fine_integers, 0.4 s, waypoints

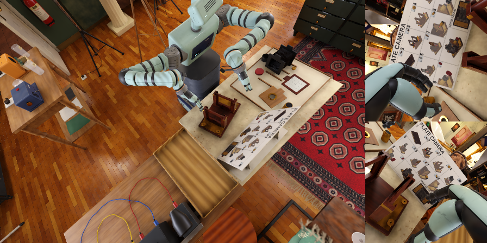R 458 -341 254, 0 0 -100, 98 17 0, 81, tips 13 -10 103, 18 89 104, 3 90 105. L 569 -53 222, 9 30 -95, -95 31 1, 30, tips 13 -18 104, 20 -61 106, 5 -61 105. Base. Camera 867 -564 1037, -43 12 -89, 63 75 -20
45836,-34125,25410,20196,24047,-6,8060,1261,-1034,10330,1781,8899,10427,340,8963,10528,56909,-5333,22244,-16888,23241,2822,3046,1304,-1760,10422,2020,-6071,10575,506,-6060,10538,0,0,0

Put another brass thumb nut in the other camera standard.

45812,-34231,25389,20206,24047,22,8060,1258,-1031,10331,1785,8896,10429,337,8961,10529,56881,-5427,22257,-16882,23234,2829,5861,1295,1019,10318,1389,-8872,10388,503,-3667,6517,0,-3,0
